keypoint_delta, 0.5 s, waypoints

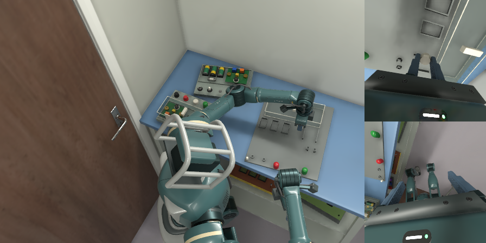R 165 1375 503, 0 100 0, 15 0 -99, 110. L 307 1555 925, 0 100 0, 34 0 94, 26. Base. Camera 2477, -13 84 53, 99 15 0

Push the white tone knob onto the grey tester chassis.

R500500500 L346487616497499471502499527 B500500500
